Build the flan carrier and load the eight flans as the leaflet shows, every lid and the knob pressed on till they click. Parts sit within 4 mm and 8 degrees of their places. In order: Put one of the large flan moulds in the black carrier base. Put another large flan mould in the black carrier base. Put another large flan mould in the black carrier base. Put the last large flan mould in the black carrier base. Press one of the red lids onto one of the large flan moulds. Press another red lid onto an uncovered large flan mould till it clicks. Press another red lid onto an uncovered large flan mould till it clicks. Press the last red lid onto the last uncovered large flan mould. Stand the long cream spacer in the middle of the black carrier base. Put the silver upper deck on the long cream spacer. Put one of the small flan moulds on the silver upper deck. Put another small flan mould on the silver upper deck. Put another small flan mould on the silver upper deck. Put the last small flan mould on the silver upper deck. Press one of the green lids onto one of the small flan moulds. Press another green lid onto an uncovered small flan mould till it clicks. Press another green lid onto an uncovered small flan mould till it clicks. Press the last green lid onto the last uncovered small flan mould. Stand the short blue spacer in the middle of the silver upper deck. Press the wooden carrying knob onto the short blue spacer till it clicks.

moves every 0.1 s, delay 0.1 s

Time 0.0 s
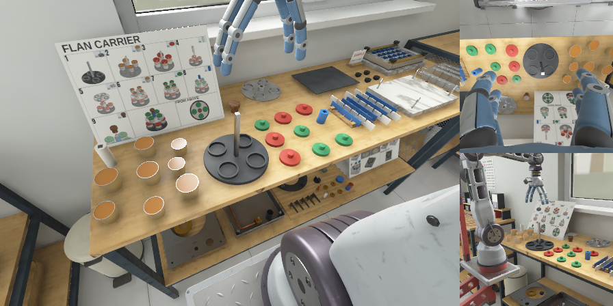C548 R515539341500600500408500461126t518426647i518574647m482574647r482426647e541468251

hold
B500502494
B500508480
B500516462
B500523446
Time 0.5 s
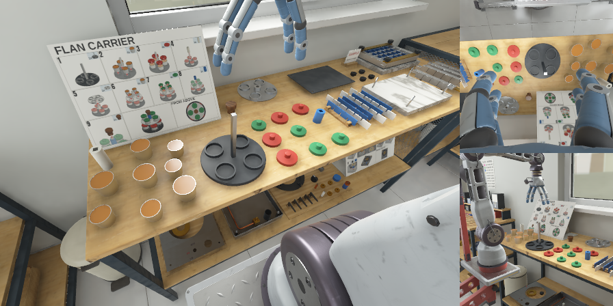C548 R515539341500600500408500461126t518426647i518574647m482574647r482426647e541468251

B499526437
B497525437
B497521446
B497515462
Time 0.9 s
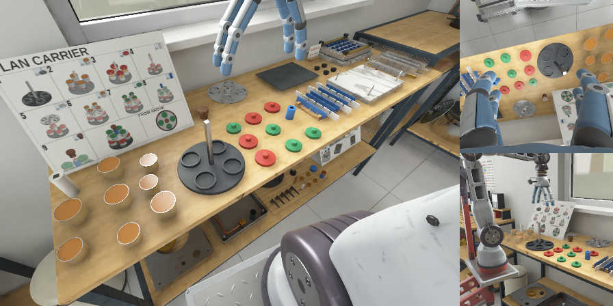C548 R515539341500600500408500461126t518426647i518574647m482574647r482426647e540468251

B498507482
hold
hold
hold
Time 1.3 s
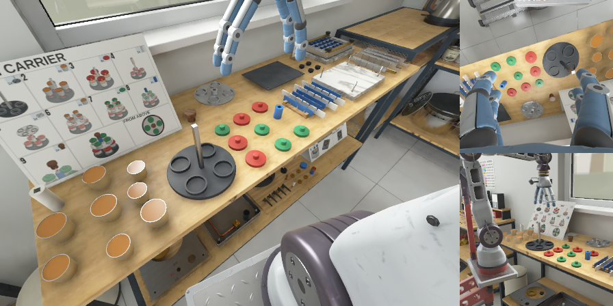C548 R515539341500600500408500461126t518426647i518574647m482574647r482426647e541468251

hold
hold
R493509498t500503500i500497500m500497500r500503500
R485518494500499500500t500506500i500494500m500494500r500506500
R474526488500498500500t500509500i500491500m500491500r500509500
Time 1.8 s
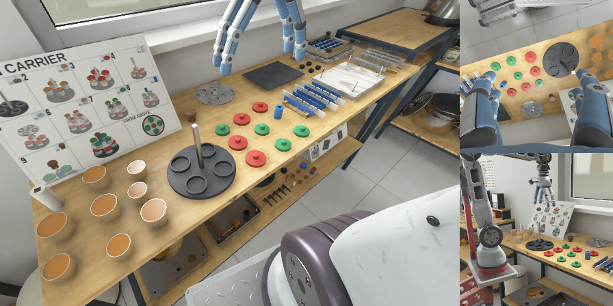C548 R514540341500600500408500461126t518427647i518573647m482573647r482427647e541468251

R466528482500497500500t500510500i500490500m500490500r500510500
R461531477500496500500t500509500i500490500m500490500r500511500
R461532475500495501500t500507500i500489500m500489500r500511500
R462533473500495501500t500506500i500489500m500489500r500511500
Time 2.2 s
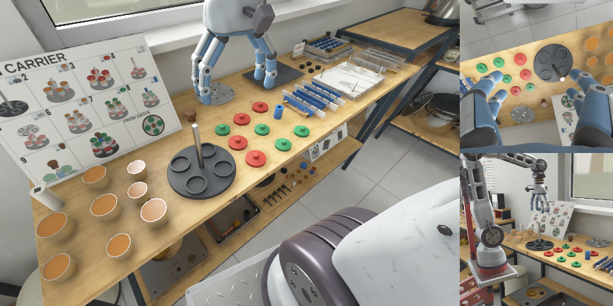C548 R499553333501600500410501456103t518440647i518559647m482559647r482441647e543468253

R463534472500495501500t500505500i500489500m500489500r500511500
R464534471500495501500t500506500i500489500m500489500r500511500
R464534471500495501500t500507500i500489500m500489500r500511500
R465535471500495501500t500508500i500496500m500496500r500504500
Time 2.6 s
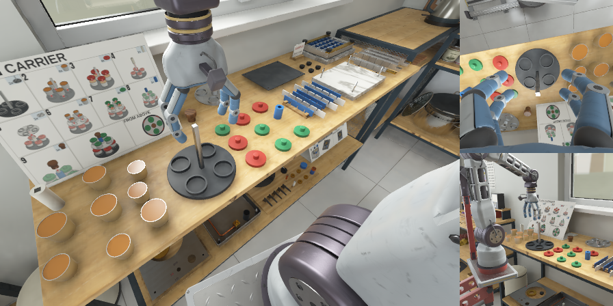C548 R485567322500600500413501450083t518447647i518546647m482546647r482454647e543468258

R466536471499495501500t500509500i500496500m500496500r500504500
R467537471499495501500t500509500i500497500m500497500r500503500
R467537472500495501500t500500499i500494499m500494499r500506499
R468538472500496500500t500512498i500476495m500476495r500523495
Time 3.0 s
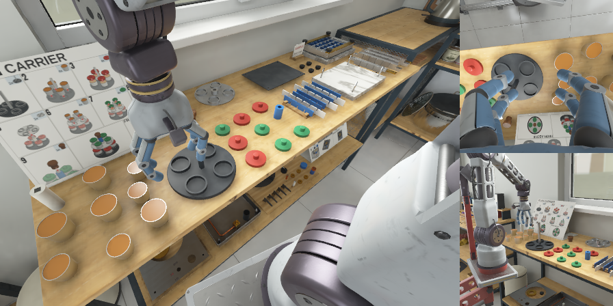C548 R471581310501600500417501444066t518458647i518541647m482541647r482460647e534467265

R470538473500496501500t500502500i500499500m500499500r500501500
R475535479499497501500t500502501i500505501m500505501r500495501
R482529486499497501500t500497501
R491520493
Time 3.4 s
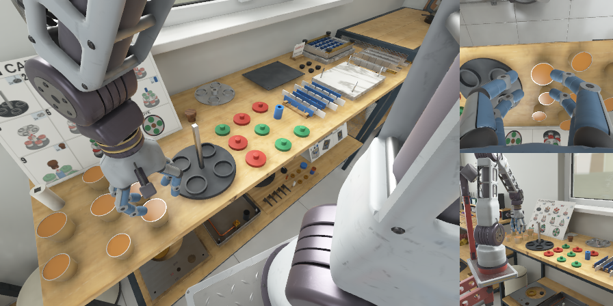C548 R461594301501600501420501441056t518462647i518534646m482534646r482466646e524468270

R497510497
R500504500
hold
hold
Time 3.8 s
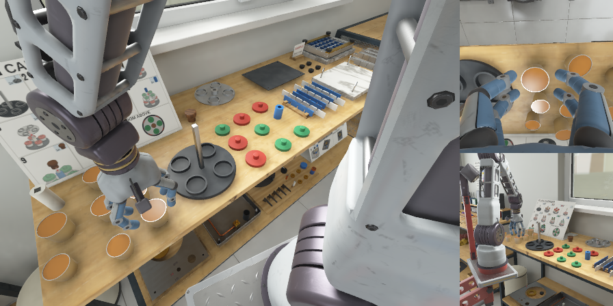C548 R458600299500600500420500439062t518461647i518539647m482539647r482462647e518469272

hold
R499509503t500504500i500496500m500496500r500504500
R499518505t500507500i500493500m500493500r500507500
R500522504500501500500t500510500i500490500m500490500r500510500
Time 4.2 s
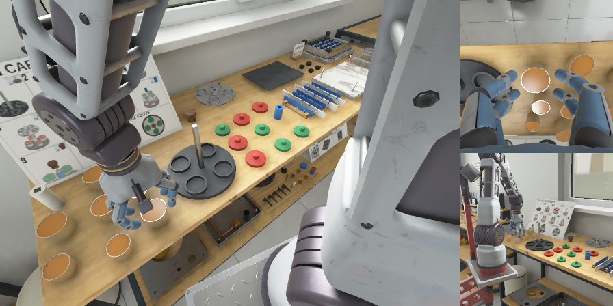C548 R458603300500600500420500439056t518464647i518536647m482536647r482464647e515470274

R500517501t500511500i500489500m500489500r500511500
R500511500t500511500i500488500m500488500r500512500
Rt500502499i500498499m500498499r500502499
Rt500505498i500492498m500494498r500506498
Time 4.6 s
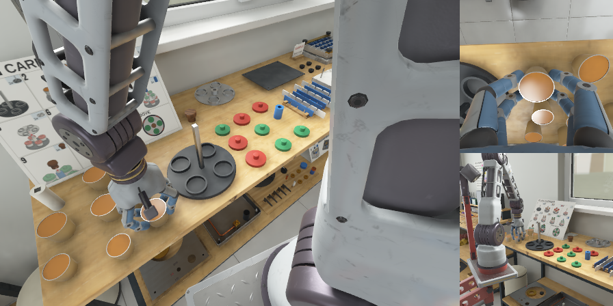C548 R458608301500600500420500440039t519473648i518528647m482526647r482474647e511471276

Rt500510496i500484494m500487495r500512495
Rt500509497i500486496m500489497r500511497
hold
Rr500509498
R501494501500499500500
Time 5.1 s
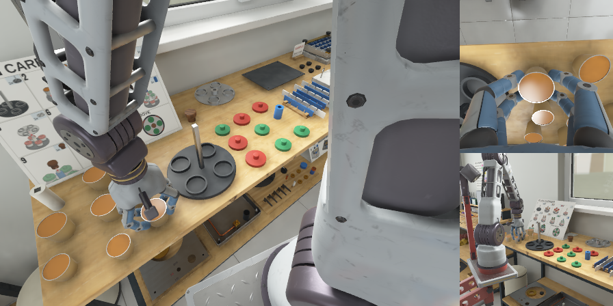C548 R458608301500600500420500440038t519473646i518527646m482525646r482475646e511471276

R503486501500498500500
R511477505500495500500
R523471509500491500500
R534471515500487500500t500510497i500486496m500489497r500512497
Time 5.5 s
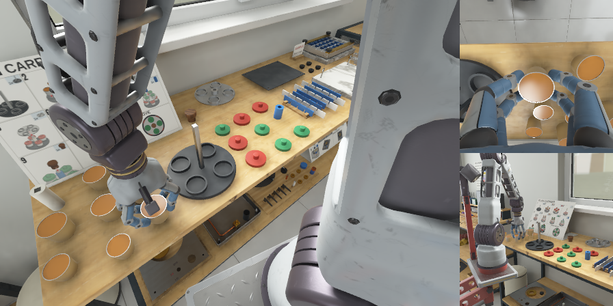C548 R461602302500600500423500436038t519473646i518527646m482525646r482475646e521469272

R540475521500484500500t500511497i500484495m500487496r500514496
R542483526500483499500t500513496i500481494m500485495r500515495
R542489530500483499500
R539494535501483499500
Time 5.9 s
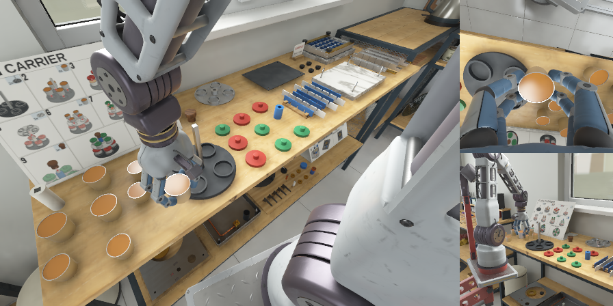C548 R475594309499600500436499423038t519473646i518527646m482525646r482475646e532468267

R535498539501482499500
R530503541501483499500
R524508543501485499500
R517512536501488499500
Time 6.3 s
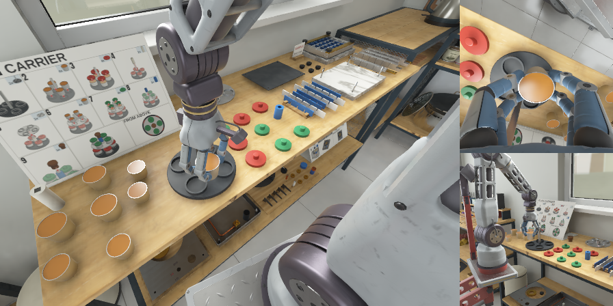C548 R489592323499600500456499410037t519474646i518527646m482524645r482476645e534467268

R509516524500492499500
R503515512501495499500
R500511505
R500505501
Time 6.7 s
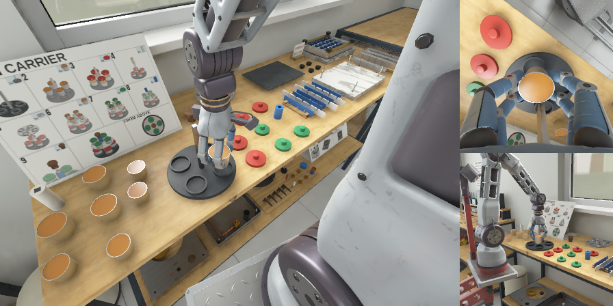C548 R494599334500600500469500405037t519474646i518527646m482524645r482476645e528469278

R499503501
R500501500
hold
hold
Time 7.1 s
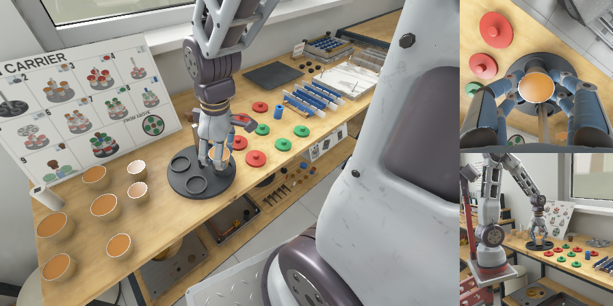C548 R494600334500600500469500405037t519474646i518527646m482524645r482476645e528469278

hold
hold
R503502500
R506503499
R507505499
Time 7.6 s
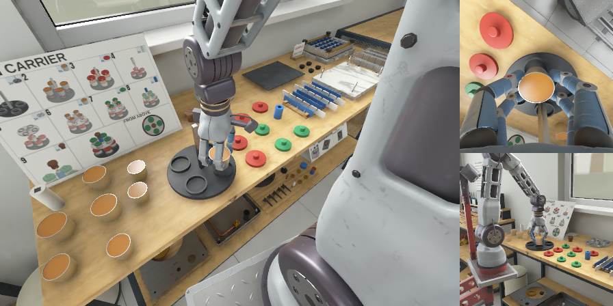C548 R495600334500600501469501405037t519474646i518527646m482524645r482476645e528469278

R505506499
R503508500
R501509500
R500510500
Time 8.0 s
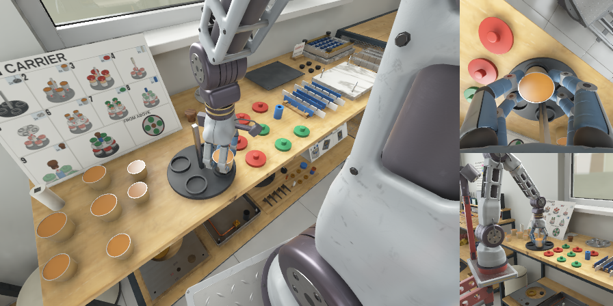C548 R497603334500600501469501405037t519474646i518527646m482524645r482476645e527469280

R500509500t499512496i501481494m501486496r501514496
R500505500
R500502500
hold
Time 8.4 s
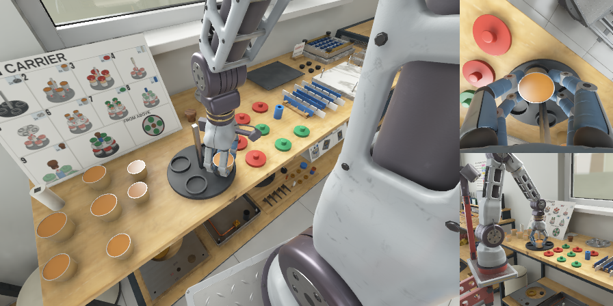C548 R497606334500600500469501405039t519472646i518527646m482525645r482475646e526470282

hold
Rt500509497i501486496m501489497r501511497
R500500500t500503499i500495499m500496499r500504499
Rt500499500i500501500m500501500r500499500
R500499500
Rm500501500
R500496500t500499500i500501500m500501500r500499500
R499487500t500497500i500502500m500503500r500497500
R495476501500501501500t500493500i500507500m500509500r500491500
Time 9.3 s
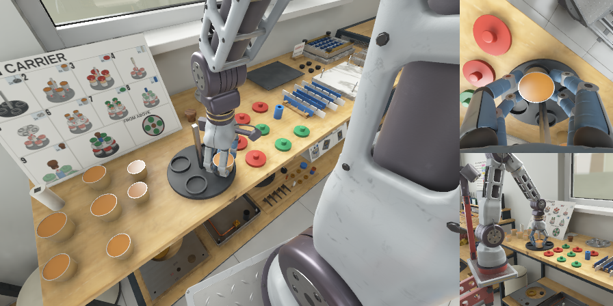C548 R497605334500600500469501405042t519471646i518529646m482527646r482474646e527469282

R484469504500504501500t499488500i500511500m500512500r500486500
R472467506499508500500m500510501r500489501
R459472507499512500500t500496501i500505501m500505501r500494501
R452478506500514500500t500501501r500499501
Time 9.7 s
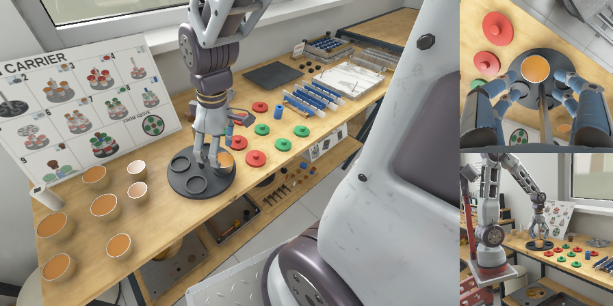C548 R491594335500600500464500407062t518460646i518538646m482537646r482462646e529468276

R447485503500515500500i500499500r500501500
R446488499500515500500t500501500r500501500
R445492496500516500500
R445494492500517501500
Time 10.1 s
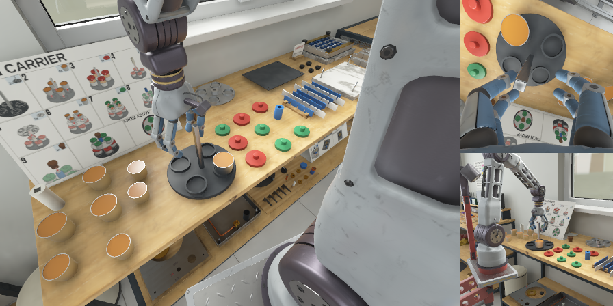C548 R470587337501600500445501416062t518461647i518539647m482539647r482461647e522470280

R446497489500517501500
R447498485500517501500
R448500481500518501500
R450501477500518501500
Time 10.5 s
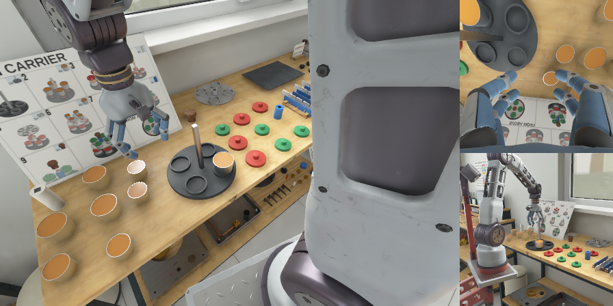C548 R446585332501600501425501434062t518461647i518539646m482539647r482461647e508473284

R452503473499518501500
R455505469499517501500
R457507465500517501500
R460509462500516501500
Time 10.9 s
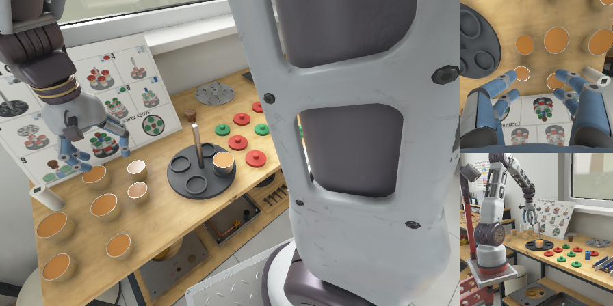C548 R429586323501600500412501452062t518461647i518539646m482539647r482461647e500476283

R464510459500516501500
R468512457500515501500
R473516455499515500500
R478519456499513500500
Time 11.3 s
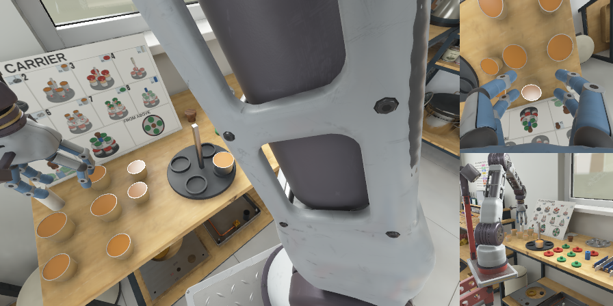C548 R413590307500600501404501473062t518461647i518539646m482539647r482461647e490480279

R485521464499510501500
R492521474500506501500
R497516488
R499509496
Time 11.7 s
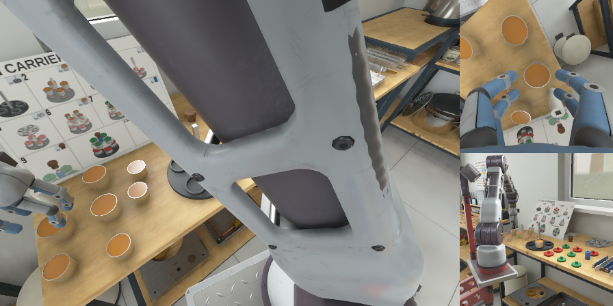C548 R407598292500600500401500487062t518461647i518539646m482539647r482461647e483483275

R500504500
hold
hold
hold
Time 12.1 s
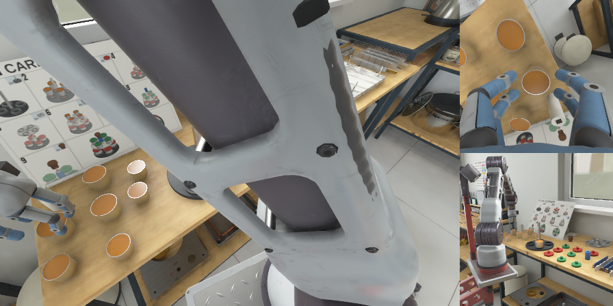C548 R406601291500600500401500488062t518461647i518539646m482539647r482461647e482484275

R500506504t500504500i500497500m500497500r500504500
R500512508499500500500t500507500i500493500m500493500r500507500
R500518507t500510500i500490500m500490500r500510500
R501517503t500511500i500488500m500488500r500511500
R500513500t500511500i500488500m500488500r500512500
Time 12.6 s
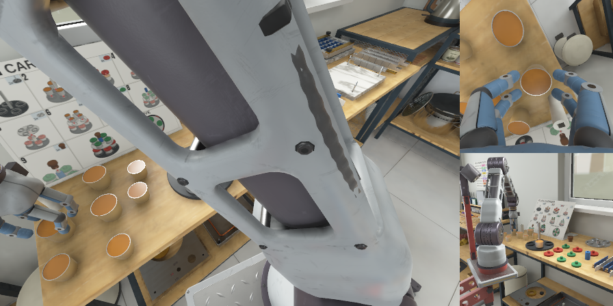C548 R406606293500600499401500488046t518469647i518531646m482531647r482468647e479486277

Rt500502499i500498499m500497499r500503499
R500501500t500506497i500491497m500492497r500507497
Rt500511496i500485495m500486495r500514495
Rt500509498i500488497m500489497r500511497
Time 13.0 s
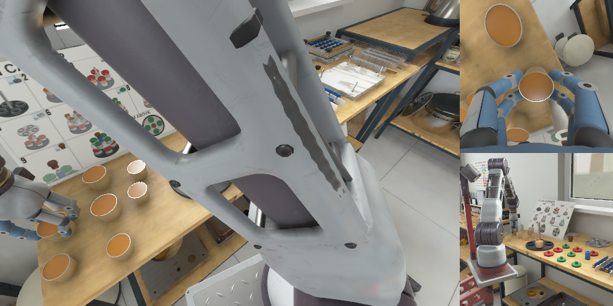C548 R406608293500600499401500487040t518472646i518528646m482527646r482473646e478486277

Rt500509498i500487497m500488497r500512497
Rt500508498i500489498m500490498r500510498
R501493501
R504483501500501500500i500489497
R512472505500503500500m500490497
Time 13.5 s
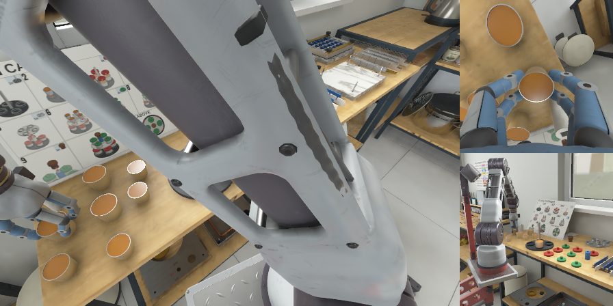C548 R407606293500600499401500488038t519473646i518527646m482526646r482474646e479486277

R525465510500505500500
R537465515500507500500i500488497m500489497r500511497
R545471518500508500500t499510497i500486496m500487496r500513496
R548480521500509500500t499511496i500484495m500485495r500515495
